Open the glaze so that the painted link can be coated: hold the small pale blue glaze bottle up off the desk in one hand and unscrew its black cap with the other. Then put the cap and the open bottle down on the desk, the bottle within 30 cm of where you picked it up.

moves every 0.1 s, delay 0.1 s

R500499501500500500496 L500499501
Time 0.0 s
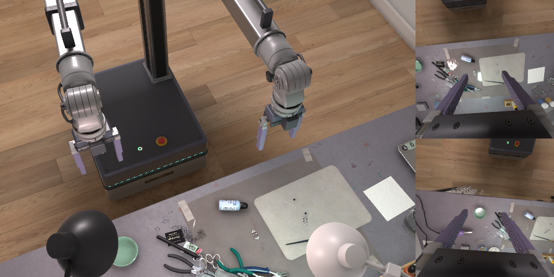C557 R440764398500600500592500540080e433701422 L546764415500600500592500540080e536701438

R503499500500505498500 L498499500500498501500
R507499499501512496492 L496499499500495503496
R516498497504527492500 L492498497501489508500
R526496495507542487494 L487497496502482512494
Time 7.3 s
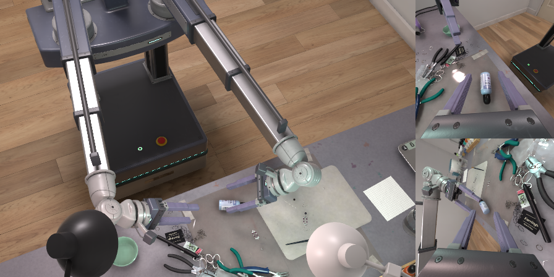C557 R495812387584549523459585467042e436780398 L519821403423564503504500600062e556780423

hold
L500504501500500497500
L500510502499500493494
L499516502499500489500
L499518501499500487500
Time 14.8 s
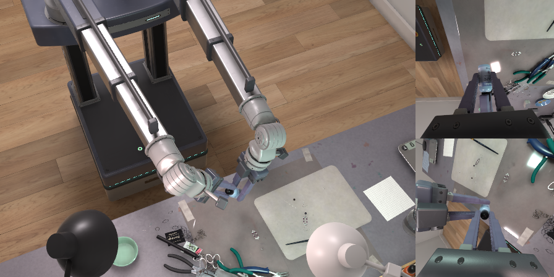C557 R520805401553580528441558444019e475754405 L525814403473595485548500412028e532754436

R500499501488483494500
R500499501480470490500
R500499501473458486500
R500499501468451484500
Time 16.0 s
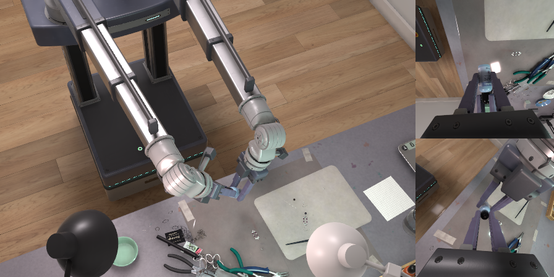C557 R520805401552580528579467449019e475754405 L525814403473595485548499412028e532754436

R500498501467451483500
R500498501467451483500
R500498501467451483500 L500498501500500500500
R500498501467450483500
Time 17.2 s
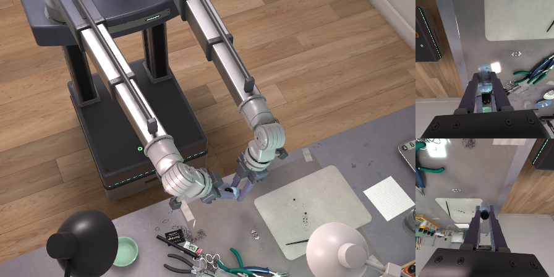C557 R520805401553580528453500588019e474754405 L525814403474595485548500412028e532754436

R499498501467451483500
R499498501467450483500
R499499501468452484500
R499499501474462487500
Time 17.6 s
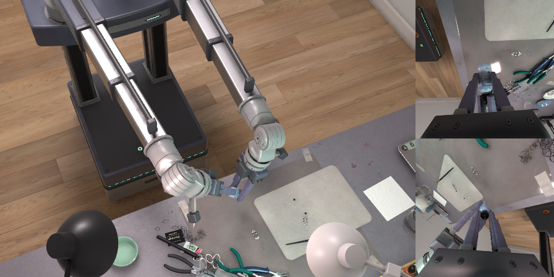C557 R520804401553580528416545530019e474754405 L525814403473595485548500412028e532754436

R499499501482474491500
R499498501490485495500
hold
hold
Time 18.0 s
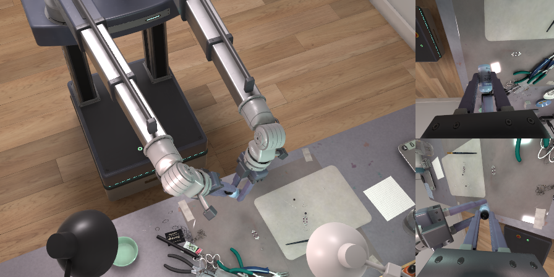C557 R519804401553580528421559482019e474754405 L525814403474595485548499412028e532754436

hold
R499499501500500500514
hold
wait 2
L499499501
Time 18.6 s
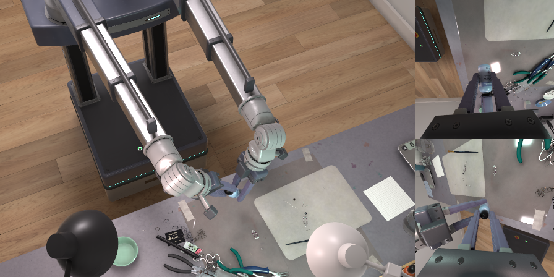C557 R519804401553580528422559481027e474754405 L525814403473595485548499412028e532754436

hold
R500498500504505502500
R500498500509513505500
R500498500517525508500
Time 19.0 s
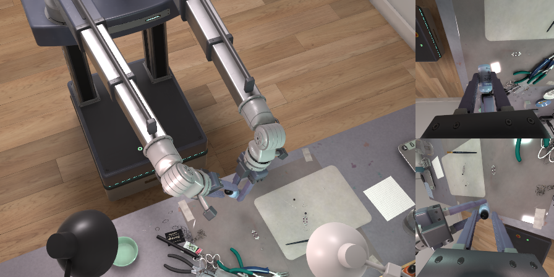C557 R519805401553580529420558487033e474754405 L525814403473595485548500412028e532754436

R500498501524536512500
R500498501530544515500
R500498501531546516500
R499498501531546516500 L500498501501500499500
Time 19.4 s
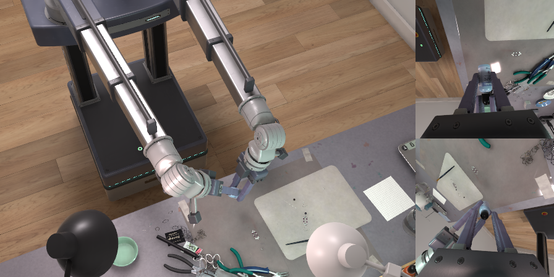C557 R519804401553580529419538545033e474754405 L525814403473595485548500412028e532754436

R499498501531547516500
R499498501532547516500
R500499500532546515500 L500499501
R500499500531546515500
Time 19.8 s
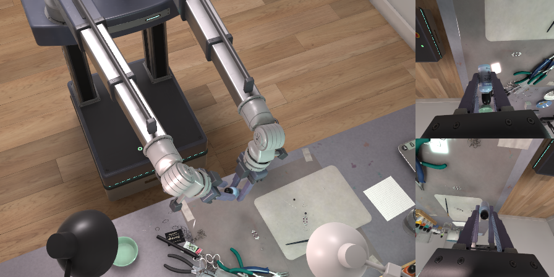C557 R519804401553580529462492592033e474754405 L525814403474596486548500412028e532754436

R500499500532547516500
R499499501532547516500
R499499501531546515500
R499499501532547515500
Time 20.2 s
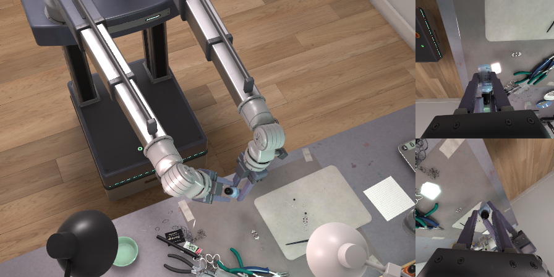C557 R519804400553580529528452583033e474754405 L525814403474596486548500412028e532754436

R500499501532547516500
R500499501528541514500
R500499501522533511500
R500499501515522507467
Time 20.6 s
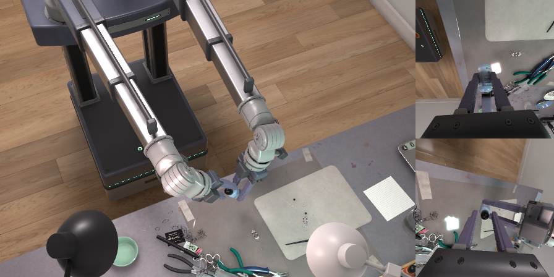C557 R519804401553580529575440528033e474754405 L525814403474596486548500412028e532754436

hold
R500499501502503500500
hold
hold
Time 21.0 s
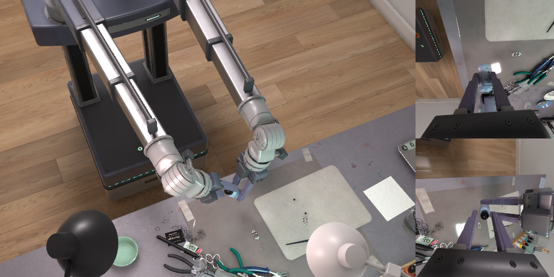C557 R519804401553580528581442511029e474754405 L525814403474596486548500412028e532754436

R499499500
hold
hold
R499499501497496498500
R499499501493489496500
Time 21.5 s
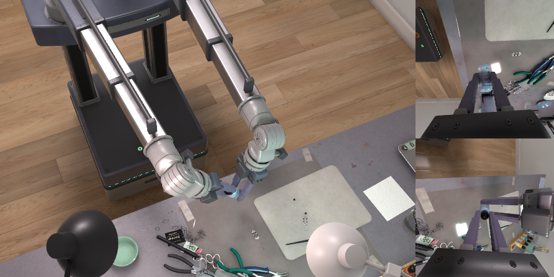C557 R519804401553580528581442511019e474754405 L525814403474596486548500412028e532754436

R499499501485477492500
R500499500476465488500
R499499500471456485500
R499499500468453484500
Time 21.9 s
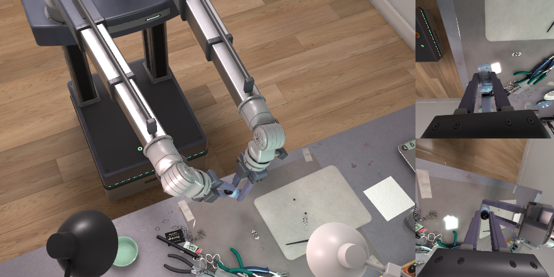C557 R519804401553580528567440544019e474754405 L525814403474596486548500412028e532754436

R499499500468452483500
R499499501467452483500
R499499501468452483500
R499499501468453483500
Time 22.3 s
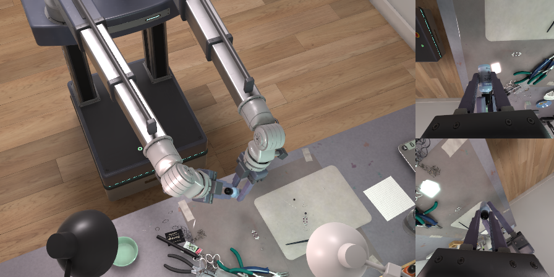C557 R519804400553580529508462592019e474754405 L525814403474595486548500412028e532754436

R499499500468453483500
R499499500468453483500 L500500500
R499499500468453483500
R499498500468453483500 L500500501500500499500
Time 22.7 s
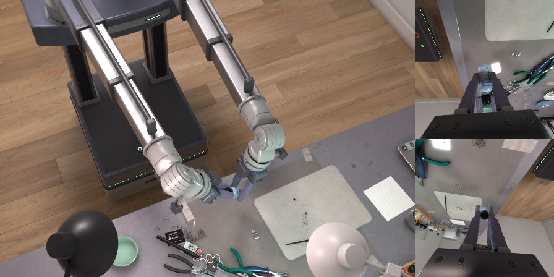C557 R519804400553580529444508582019e474754405 L525814403474595486548500412028e532754436

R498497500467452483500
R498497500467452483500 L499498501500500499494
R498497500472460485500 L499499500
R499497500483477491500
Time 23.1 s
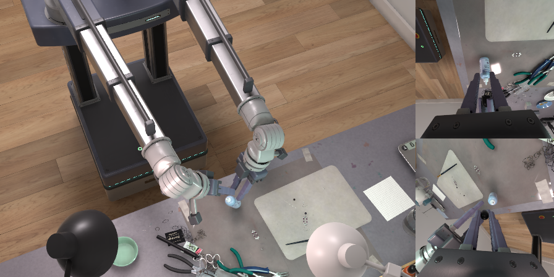C557 R519804400554579529416550521019e473754404 L525815403475596486548500412022e531754436

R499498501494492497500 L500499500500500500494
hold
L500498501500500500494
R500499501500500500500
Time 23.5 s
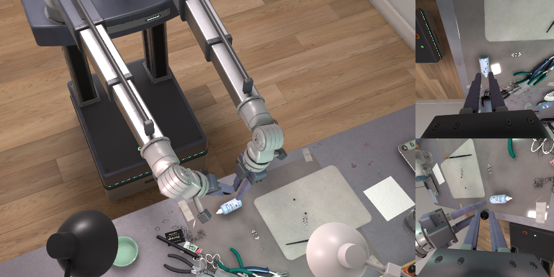C557 R518804400555579529419558496019e472754404 L525815403475596486548500412016e531754435

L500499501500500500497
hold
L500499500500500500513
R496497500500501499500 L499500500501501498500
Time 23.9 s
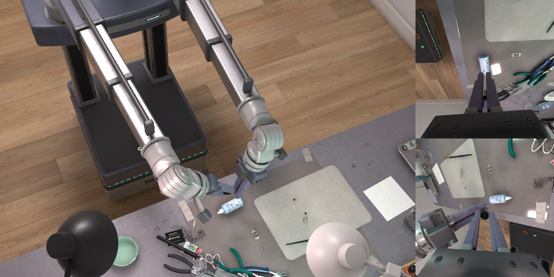C557 R518804400554579529419558495019e473754404 L525815403475596486548500412006e531754435

R491496498501502498500 L499502500504501495521
R479493495501504497500 L499505501508503489500
R468491492502506495500 L499506501513504483529
R460488491503508493500 L499503501516505478500
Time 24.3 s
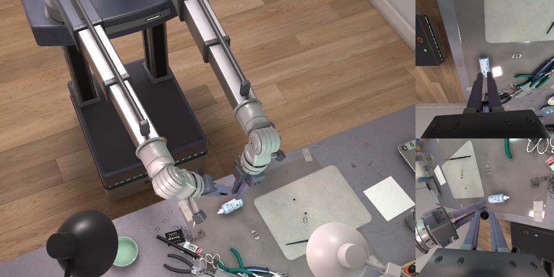C557 R515803399557577529420560498019e468754404 L525816403482598492547501412014e528754432

R457487490503509492500 L499498500517504475520
R457486490502509493500 L500491501516503474500
R458486489502508493500 L499484501514502473511
R458486489502508493500 L500478501513501473500
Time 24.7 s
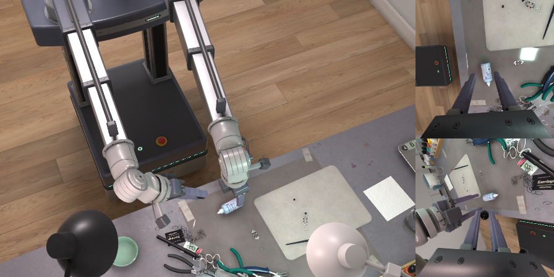C557 R499798394567570524427567510019e448754403 L524816403513598515543508410043e511754418

R458486489502509492500 L500472501512500472508
R458485490501509492500 L501467501510498471500
R457485490501509492500 L500461501508498470503
R463487491501508494500 L500463501506497475500
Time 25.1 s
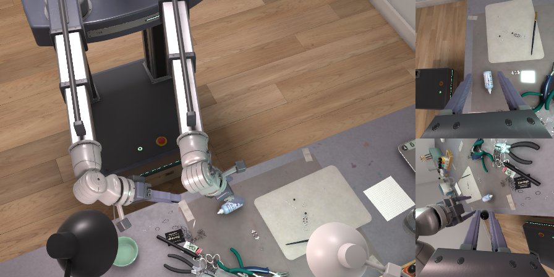C557 R482793389577562518436574520019e429754403 L525806403547582531546507412059e492754409

R474490494501506496500 L500471501504498482500
R487494497500503498500 L501483501502498490500
L501491501
L501496501500500499500
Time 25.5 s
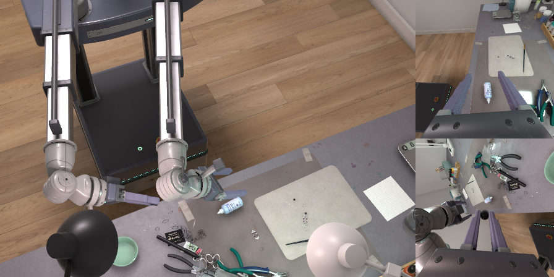C557 R471790386582556512443578526019e416754403 L524795403566565538550500413062e482754404

hold
hold
L500499501
R500503501e500504500 L500504501e500504500
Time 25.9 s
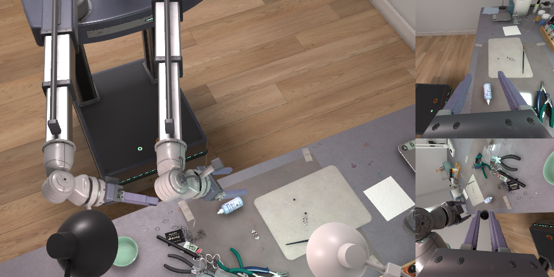C557 R470790386582556511443578526019e416754403 L524795403567564539550500413062e481754404

R500510501e500512500 L500511501e500512500
R500519501e500519500 L500519501e501519500
R500526501e501523500 L500526501e502523501
R500529501e502525500 L500530501e503525501
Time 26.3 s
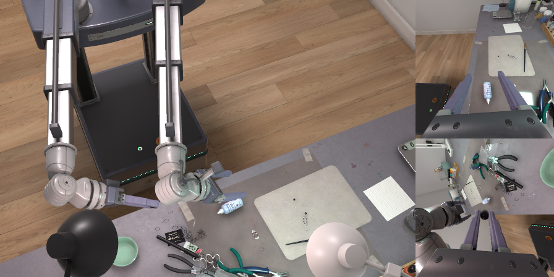C557 R470795386582556511443578526019e416758403 L524800403567564538550500413062e481758404

R500527501e502524500 L501528501e502524501
R500527501e501524500 L501527501e501524501
R500526501e501524500 L500526501e501524500
R501526501e501524500 L500526501e500524500
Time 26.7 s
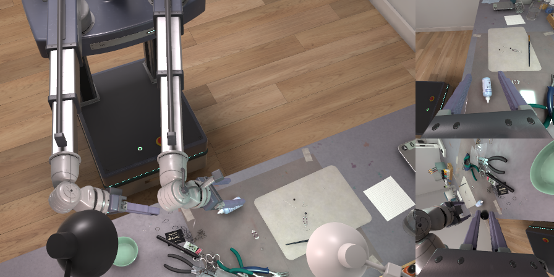C557 R470806386581558511442577526019e416768404 L524811403566565538550500413062e482768405

R501524501e500524500 L500524500e499524499
R500519501e498524500 L500519500e498524498
R500511501e497516500 L500512501e498516499
hold
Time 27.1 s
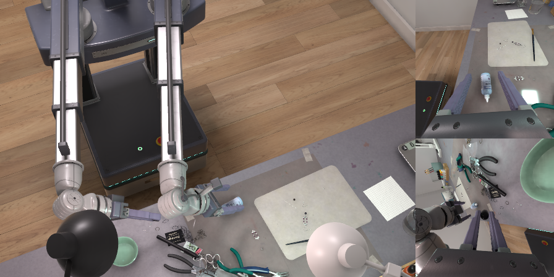C557 R470816386582556511443578526019e416780404 L524820403567564538550500413062e482780404

hold
hold
hold
hold
L500504500498500503500
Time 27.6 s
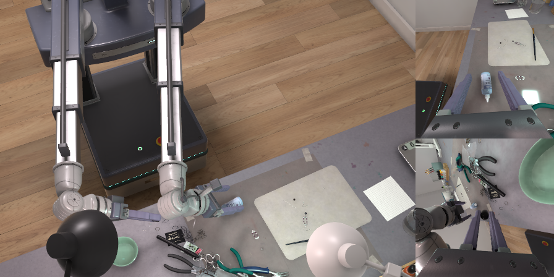C557 R470815386582556511443578526019e416780404 L524820403567564538550500413062e482780404

L499510500497500506494
L500516501495500509500
L500518501494500511500
L500518501494499511494
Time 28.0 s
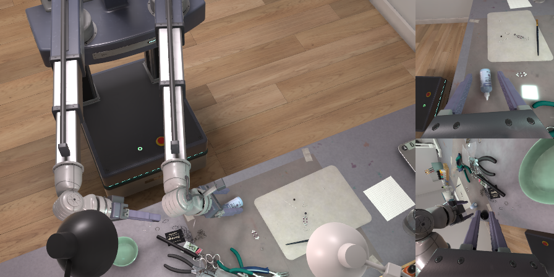C557 R470815386582556511443578526019e416780404 L524825403561571535550500413056e484780406

L500515500494500510494
L500511500496500508494
L500506501497500505494
L500502501498500503494
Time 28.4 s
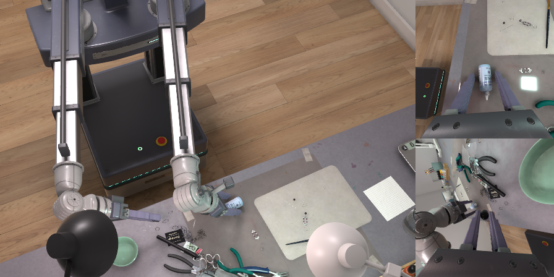C557 R470815386582556511443578526019e416780404 L524831403551581530550500414044e489780409

L500500501499500501494
L500499501500500500494
L500499501500500500494
L500499501500500500494
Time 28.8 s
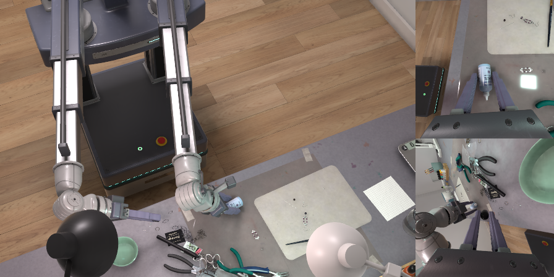C557 R470815386582556511443578526019e416780404 L524831403550582529550500414032e491780410

L500499501500500500494
L500499501500500500494
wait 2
L500499500500500499494
hold
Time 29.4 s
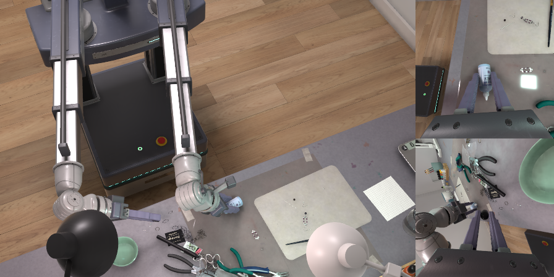C557 R470815386582556511443578526019e416780404 L524831403550582529550500414028e491780410

hold
hold
R500497501 L500497501
R500491501e499493500 L500491501e500493500
R500482501e499484500 L500483501e500484500
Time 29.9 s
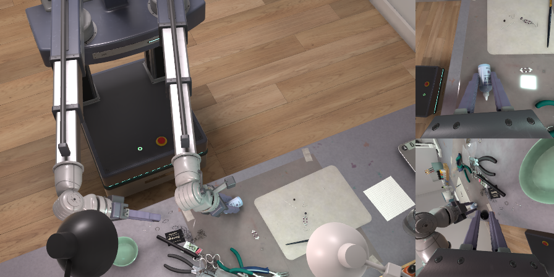C557 R470815386582556511443578526019e416780404 L524831403550581529550500414028e490780410

R500473501e499478499 L500474501e500478499
R500468501e497476499 L500468501e498476498
R500468500e497476499 L500468501e497476498
R500470500e498476499 L500470501e499476498
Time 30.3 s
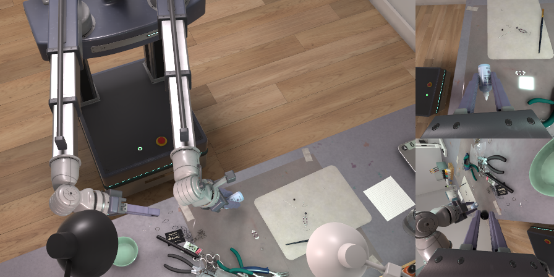C557 R470805386583555512444579526019e415772404 L524821403551581530550500414028e490772410

R500471501e499476500 L501471501e500476499
R500473501e500476500 L500473501e501476499
R500478501e502476500 L500477501e503476501
R500486501e502485500 L500486500e503485501
